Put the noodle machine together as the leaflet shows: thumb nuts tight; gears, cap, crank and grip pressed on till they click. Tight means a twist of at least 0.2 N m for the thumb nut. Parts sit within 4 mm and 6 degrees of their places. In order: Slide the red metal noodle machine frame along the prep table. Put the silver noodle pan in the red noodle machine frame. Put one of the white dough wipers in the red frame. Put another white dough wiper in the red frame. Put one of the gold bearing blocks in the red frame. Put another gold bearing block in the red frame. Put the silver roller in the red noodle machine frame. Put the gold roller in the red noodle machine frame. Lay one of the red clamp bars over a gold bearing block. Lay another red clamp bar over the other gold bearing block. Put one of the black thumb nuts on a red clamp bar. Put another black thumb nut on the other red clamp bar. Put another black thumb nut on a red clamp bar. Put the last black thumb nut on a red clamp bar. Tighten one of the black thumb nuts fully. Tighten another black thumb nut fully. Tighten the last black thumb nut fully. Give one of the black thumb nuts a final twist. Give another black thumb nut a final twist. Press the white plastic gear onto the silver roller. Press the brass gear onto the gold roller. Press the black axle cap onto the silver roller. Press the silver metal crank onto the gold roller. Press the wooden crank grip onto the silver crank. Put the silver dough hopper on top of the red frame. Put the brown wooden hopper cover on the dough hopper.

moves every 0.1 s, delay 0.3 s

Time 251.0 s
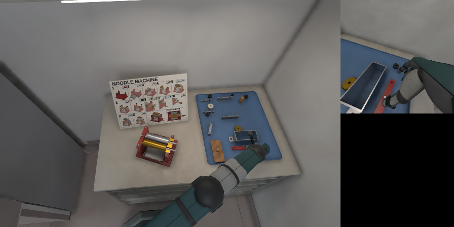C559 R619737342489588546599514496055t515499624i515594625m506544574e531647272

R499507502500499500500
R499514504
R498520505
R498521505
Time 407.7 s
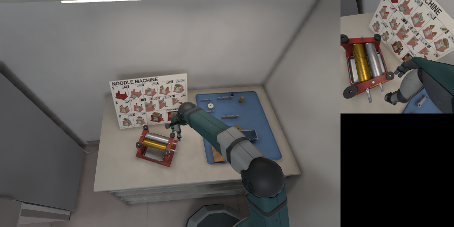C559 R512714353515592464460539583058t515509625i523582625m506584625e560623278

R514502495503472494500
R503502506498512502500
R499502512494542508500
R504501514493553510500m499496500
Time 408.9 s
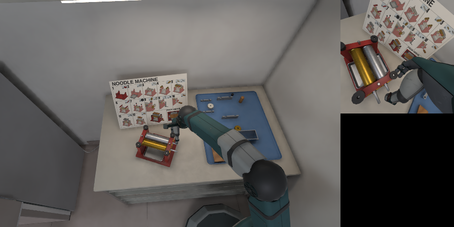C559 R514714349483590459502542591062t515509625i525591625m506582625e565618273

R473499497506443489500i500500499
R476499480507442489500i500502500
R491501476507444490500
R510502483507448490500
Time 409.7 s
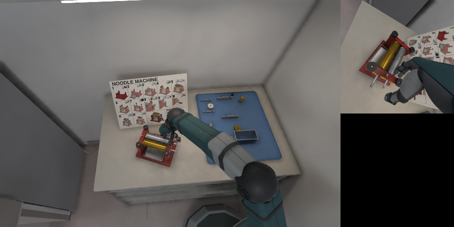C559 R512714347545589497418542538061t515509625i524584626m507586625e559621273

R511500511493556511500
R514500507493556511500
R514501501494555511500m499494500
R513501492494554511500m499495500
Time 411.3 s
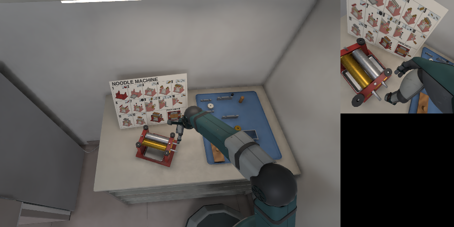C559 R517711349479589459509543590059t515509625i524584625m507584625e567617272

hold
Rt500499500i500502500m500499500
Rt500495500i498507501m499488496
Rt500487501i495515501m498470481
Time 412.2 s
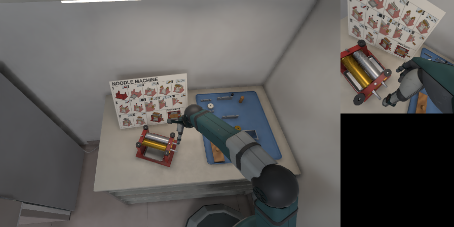C559 R517710349479589459509543590065t515495625i518601626m505549597e567617271

Rm500500495
R498498500504491500500t500512502i500488501
R495495500512475498500t500514502
R492494500518464497500t500514501i499489500
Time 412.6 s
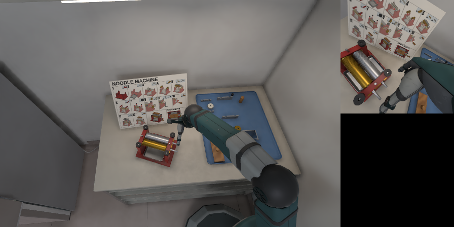C559 R517710349479589459509543590070t515487623i516603625m506543576e567617271

R490495499521461495500i499492499
R489498499522461493500t500504499i500491499
R489499498523462492500t500505500i500489500
R489501497524463491500t500509500i500489500
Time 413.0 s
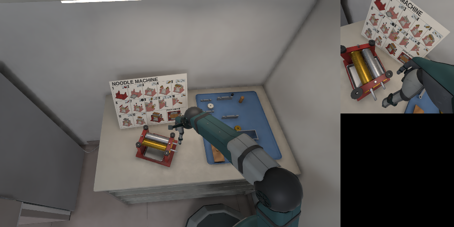C559 R515708350495596472476526593049t515502625i515590626m506543574e568615267

R489503497525464489500t500511500i500495500
R490506497526465488500t500510500i500495500
R491508497528467487500t500498500i500498500
R494511498525472488500t501501499i501493499m500500499
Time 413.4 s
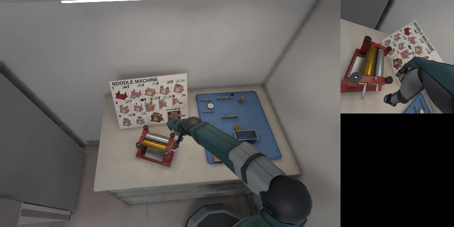C559 R511708351515598513426502567033t515512625i515576625m506543574e568612262

R497514499519480490500t500503500i500499500m500501500
R499512500512488494500
Rt500501500m500500501
R500501500t500506499i500494499m500500499
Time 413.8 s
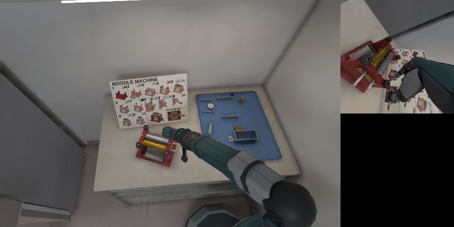C559 R509711351518585550407499535028t515514624i515572625m506543574e567612261

R500500500500500500500t500501500i500499500m500499500
Rt500506499i500495499m500500499
Rt500500501i500504500m500500501
R500503501
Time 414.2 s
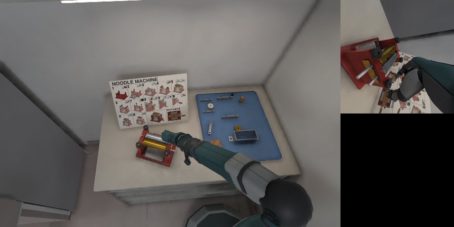C559 R509713352517580557404500529023t515519624i515571625m506544574e567612261

R500509504i500504501
R501514505t500499500
R501514505
R501510503500500500500t500507500i500495500
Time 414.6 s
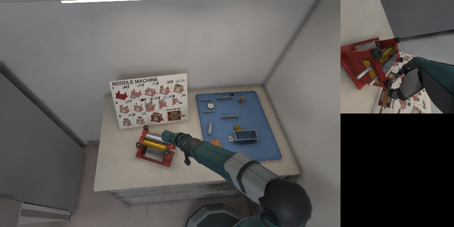C559 R509716353517580557404500529024t515520625i515574625m506543574e566613262

Rt500506500
R501501500500500500500t500506500i500494500
Rt500506500i500495500
Rt500505500i500495500
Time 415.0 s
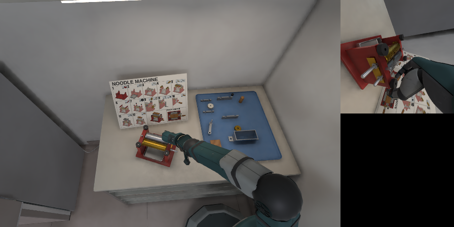C559 R509719354518580557404500529017t515525625i515570626m506543574e565615265

Rt500501500i500494500
Rt500500499i500494500
Rt500507499i500495499
Rt501517495i502487495m500500497
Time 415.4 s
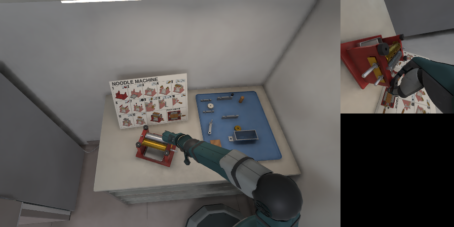C559 R509719354518580557404500529012t515527625i515566626m506543574e565615265

Rt502527491i503479491
Rt502529489i504476490m500500497
Rt502527490m500500497
R499499501493506503500m500500497
R499498504482517508500m500500497
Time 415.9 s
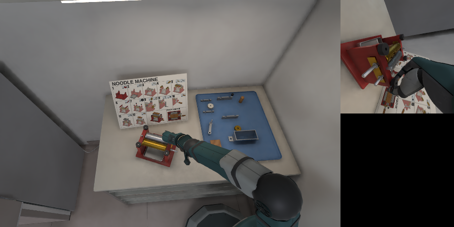C559 R509719354518580557404500529009t516529624i515564625m506544572e565615265

R499497505475525512500m500500497
R500497505476529514500
R501498505480529515500t505527490m500500497
R502498505483529515500
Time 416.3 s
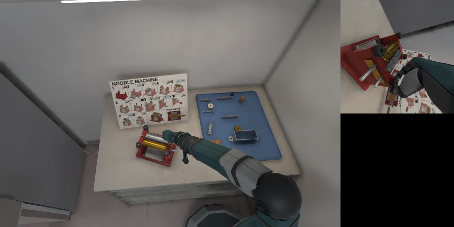C559 R509719354519590540410499544009t514530624i515563625m507544569e564615267

R503498504486529516500t508527490m500500497
R504499504488529517500
R505499503490529518500t511527490m500501498
R505500502492529519500
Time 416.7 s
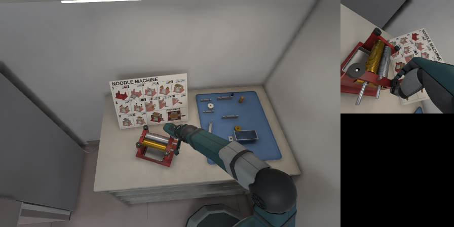C559 R509719354506600504440500580008t509529624i515562625m507544565e564617269

R506500501493529521500t513527490
R506501500495529524500
R507502499498530527500t515527490i504478491
R507504498500530532500
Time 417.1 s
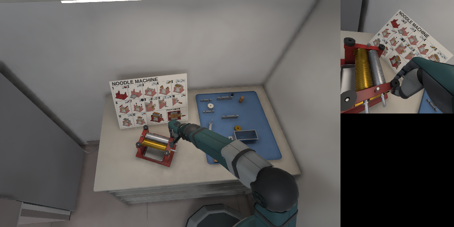C559 R509719354482598495472499596009t508530624i515563625m507545563e566616269

R507504499501523528500t519526491
R505504500502512515500
R503504502501504505500t521522493i503473490
hold
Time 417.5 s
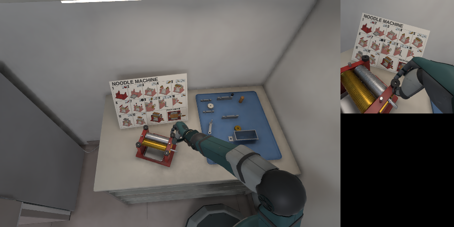C559 R510718354442581509516500599006t504534622i516566626m507545563e568614267

hold
R499501501t510511497i502487496
R499500500t500501500i500501500
R500498501t500498500i500503500
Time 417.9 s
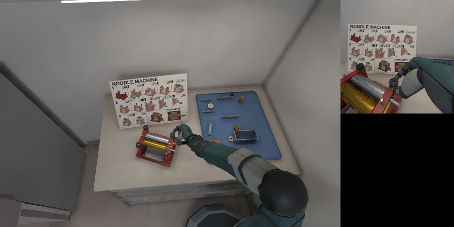C559 R511719354439578512519501598006t508533623i515564625m507545563e568615267

R501495502t500496500i500504500
R502491502t503488501i500508500m500499503
R504488500501500499500t507487501i500507500m500500506
Rt508489501i500504500m500500506
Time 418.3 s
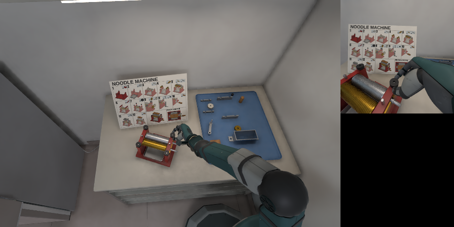C559 R511718354439578512519500598011t506531623i515568625m507545563e568614266

R502497500t505496501m500500506
Rm500499505
Rt501502501m500499504
Rt501501500
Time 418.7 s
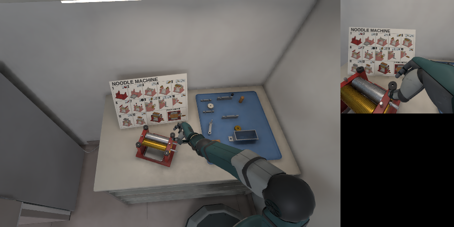C559 R512715354439578512519499598026t514518624i515574626m507544570e570613264

hold
Rm499500501
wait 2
R498497500506488487500
R495495499513476475500
R493494498516470469500
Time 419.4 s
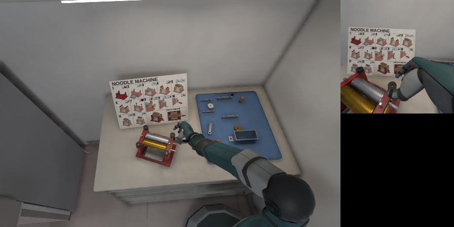C559 R512715354439578512519499598024t515520624i515574626m506543574e570613264

R493495497517469469500
R493496496517468469500
R492496495518468469500
R492497494518467469500
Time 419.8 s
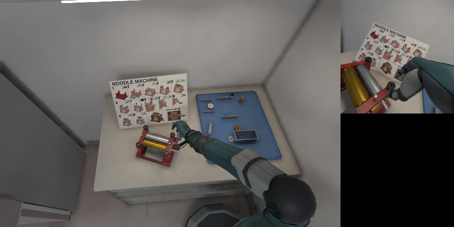C559 R511713353470594513477479595024t515520624i515574626m506543574e570612263

R493498494518467470500
R494499494518468470500
R495501494518469472500
R496504497515475477500
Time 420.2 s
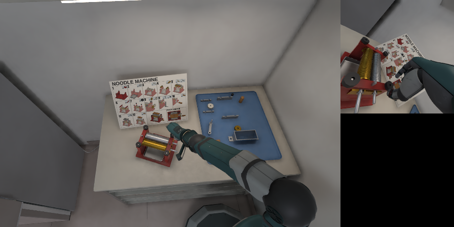C559 R509712352502595532428480566024t515520624i515574626m506543574e569612261

R498506499511482483500
R499505500505491491500
R500503500502497497500
hold
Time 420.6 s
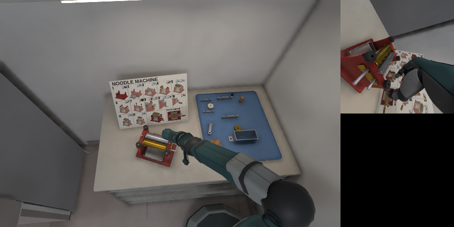C559 R509713352517581556405499530024t515520624i515574626m506543574e567612261

R500500500
R500500500
R500505501
R501511503
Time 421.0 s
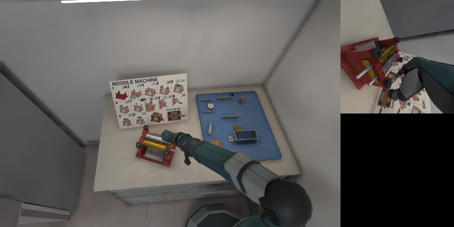C559 R509714352517580557404499529024t515520624i515574626m506543574e567612261

R501514504
R501513504t500505500i500494500
R501507502500500500500
Ri500494500
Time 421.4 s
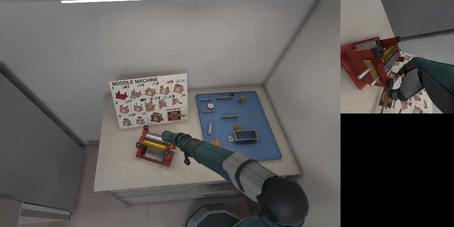C559 R509717353517580557404500529024t515520624i515574626m506543574e565614264

Rt500504500i500494500
R500500500t500504500i500494500
Rt500504500i500494500
Rt500504500i500493500
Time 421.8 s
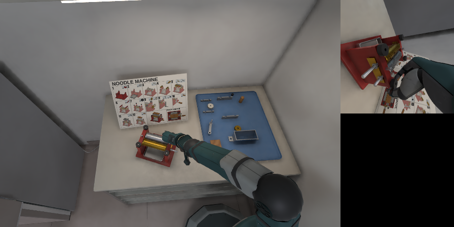C559 R509719353517580557404500530016t515525624i515568626m506543574e565614265

Ri501494498
Rt501513496i502485495m500500498
Rt502523492i504477490m501500497
Rt503525491i505475490
Rt503526491i505474489m500500497
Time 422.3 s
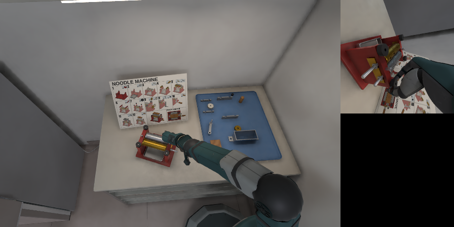C559 R509719353517580557404500530010t515528625i515563626m506543574e565614265

R500500500498502501500m500500497
R500498502488511505500m500500497
R501495507477522510500t507525491m500500497
R501496507474528513500
